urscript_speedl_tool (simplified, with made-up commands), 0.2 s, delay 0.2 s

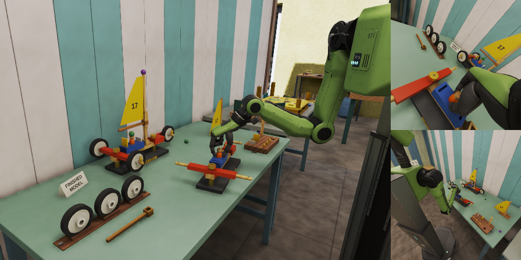R 104 384 911, -4 100 1, -100 -4 1, 10, tips 15 29 124, 16 64 125, 6 45 63, -10 43 56. Base. Camera 493, 1 31 95, 100 -3 0

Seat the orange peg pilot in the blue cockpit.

speedl(in_tool([0.000, 0.000, 0.000, 0.00, 0.00, 0.00]), a=5)
rq_move(189)
set_thumb([0.000, -0.019, 0.004])
set_index([-0.005, 0.001, 0.000])
set_middle([0.000, 0.000, 0.015])
set_ring([0.000, -0.001, 0.022])
set_base([0.000, 0.000, 0.00])
